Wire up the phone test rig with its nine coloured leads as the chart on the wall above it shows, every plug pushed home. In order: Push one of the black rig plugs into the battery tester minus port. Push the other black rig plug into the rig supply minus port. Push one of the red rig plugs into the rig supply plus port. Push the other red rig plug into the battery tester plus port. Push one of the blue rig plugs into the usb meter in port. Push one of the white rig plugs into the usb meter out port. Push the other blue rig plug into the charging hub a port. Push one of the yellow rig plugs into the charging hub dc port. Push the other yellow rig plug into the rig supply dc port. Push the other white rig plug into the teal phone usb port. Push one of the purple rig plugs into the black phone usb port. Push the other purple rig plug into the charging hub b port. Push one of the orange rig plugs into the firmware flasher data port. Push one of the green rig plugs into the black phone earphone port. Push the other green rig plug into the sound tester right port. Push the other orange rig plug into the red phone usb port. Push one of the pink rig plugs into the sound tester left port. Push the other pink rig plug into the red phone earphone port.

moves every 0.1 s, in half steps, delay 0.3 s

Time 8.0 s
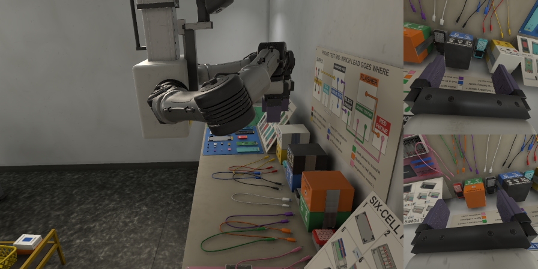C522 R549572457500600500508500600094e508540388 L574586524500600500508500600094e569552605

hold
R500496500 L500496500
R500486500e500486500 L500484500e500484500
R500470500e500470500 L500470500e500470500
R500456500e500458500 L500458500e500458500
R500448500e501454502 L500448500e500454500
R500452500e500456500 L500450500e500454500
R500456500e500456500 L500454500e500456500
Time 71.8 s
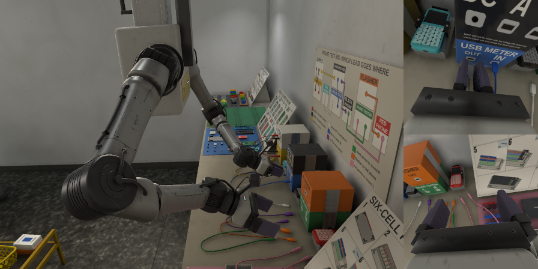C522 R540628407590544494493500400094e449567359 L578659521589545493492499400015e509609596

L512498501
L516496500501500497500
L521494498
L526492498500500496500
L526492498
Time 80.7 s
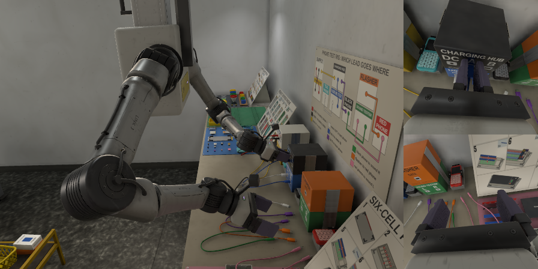C522 R539628407590544494493500400094e449567359 L581638514590544493492501400015e516607594

L494502501
hold
hold
L500500500
L504498500500500500510
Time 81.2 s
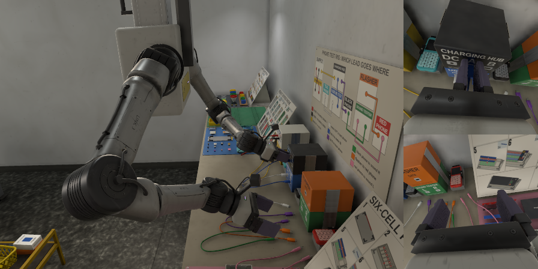C522 R540628406590544494493500400094e449567359 L581638514590543493492500400015e515608594

L505498502500500500509
hold
hold
hold
L502500499
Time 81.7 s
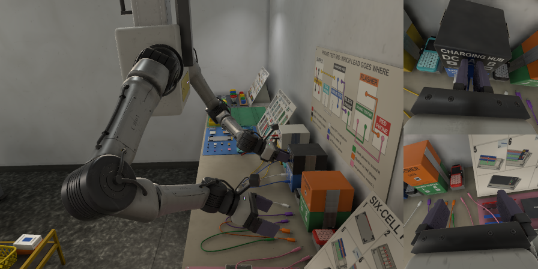C522 R539628407590544494493500400094e449567359 L581638514590543493492500400015e515607594

L499498498
L491480500
L479464507498498501526
L467472531498486501500
L459494558501472502500
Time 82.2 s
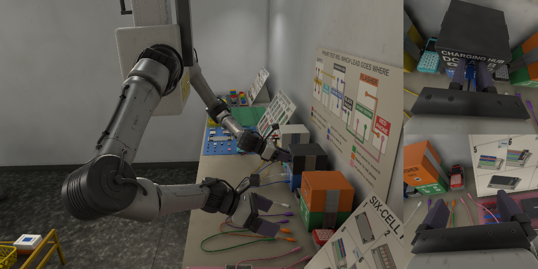C522 R540628407590544494493500400094e449567359 L582637514590543493492501400024e515607594

L454514572501464502500
L456524575500462500500
L457532577499462498500e457508516
L457538577500462500500
L459542576501462502500
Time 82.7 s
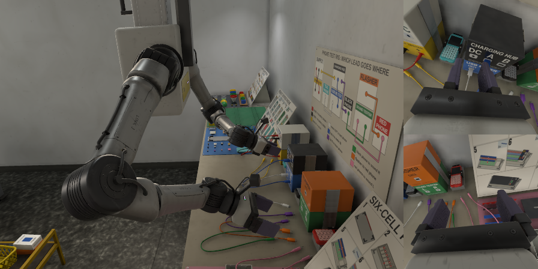C522 R540628407590544494493500400094e449567359 L572634526589544511512500401039e509609599

L460546573499462503500
L466556563495468512500
L474560553490474519500
L483552536490482519500
L489538522492490515500
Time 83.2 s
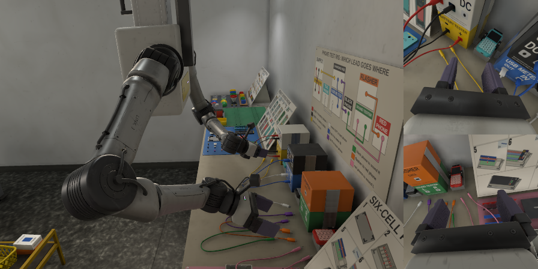C522 R540628407590544494493500400094e449567359 L561645546579546540545500411050e497611603

L496520509496494509500
L499508503497498504500
hold
hold
L502512499500498500468
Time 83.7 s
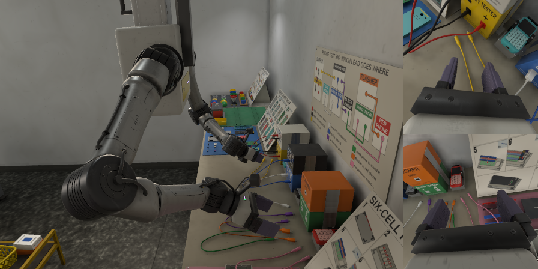C522 R540628407590544494493500400094e449567359 L557655553567558545555500417050e492611604

L504526498500494500500
L503534496500492500500
L503536496500492500500
L502532499500494500500
L502526499
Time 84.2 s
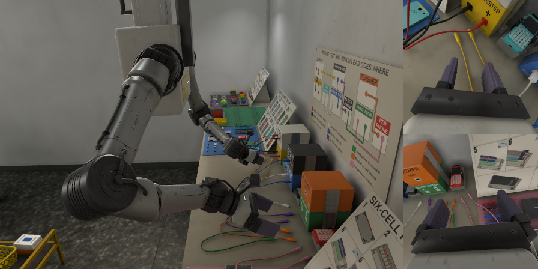C522 R540628407590544494493500400094e449567359 L558659553566559547558500418045e492612603

L500520500
L500518500
L500510500
hold
hold
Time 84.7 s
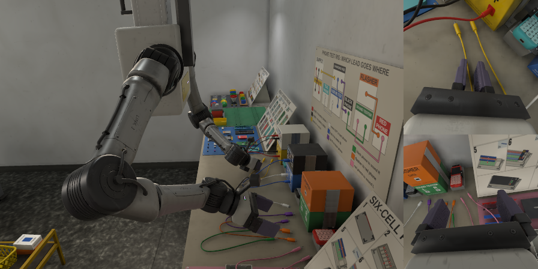C522 R540628407590544494493500400094e449567359 L558666553565559549560500420018e491614598

L500500500500500500482
hold
hold
hold
hold
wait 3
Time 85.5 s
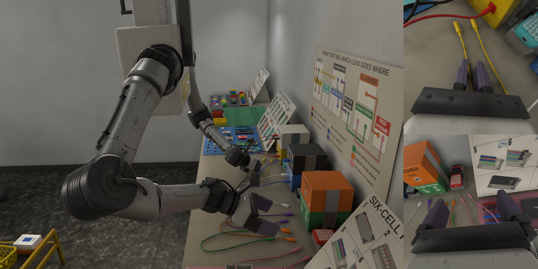C522 R540628407590544494493500400094e449567359 L558667553564559549560500420011e491614598

hold
hold
L487488498500502500500
L473480496500506500500
L464484496500514500500
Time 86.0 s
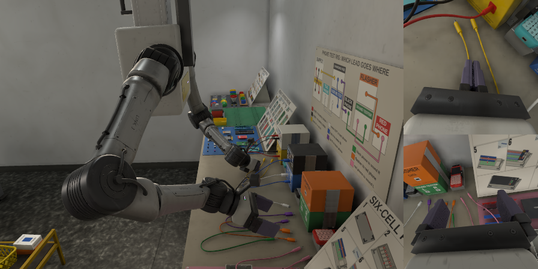C522 R540628407590544494493500400094e449567359 L558667553564559549560500420002e491614598

L462494497500520500500
L462500497500522500500
L462502497500522500500
L462502497500522500500
L462500497500524500500
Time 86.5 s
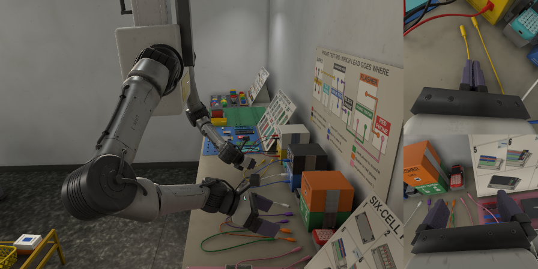C522 R540628407590544494493500400094e449567359 L552664552569559543553500415002e488612603

L459500499500524500500
L454500499500522500500
L446500501500520500500
L439500501500518500500e481482528
L436502503500518500500
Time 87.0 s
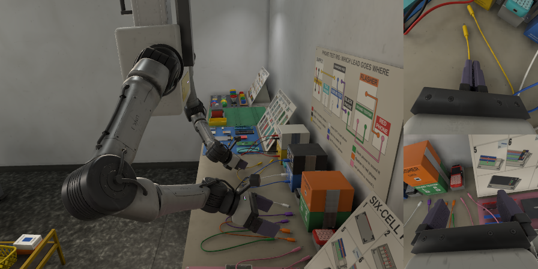C522 R540628407590544494493500400094e449567359 L541664551576559527534500406002e483608611

L437500504500518500500
L435500505500518500500
L434500503500516500500
L436500503500516500500
L437502502500516500500
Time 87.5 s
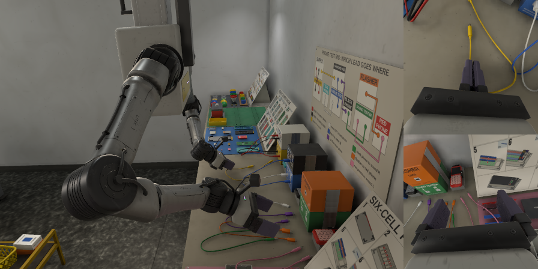C522 R540628407590544494493500400094e449567359 L525664551580559514517500401002e477603618

L446508504500514500500
L457514505500510500511
L476510502
hold
hold
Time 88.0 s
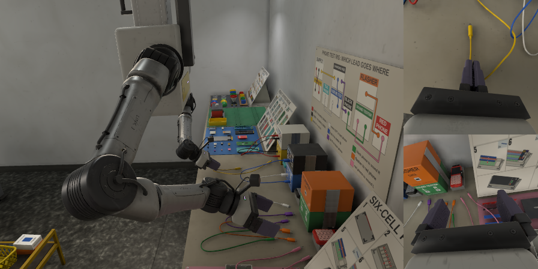C522 R540628407590544494493500400094e449567359 L509665552581559502502500400002e471599623

L501498502
L503480501
L510464502500498500537
L540464506501494497500e521492509
L574474511502490495500e535498502
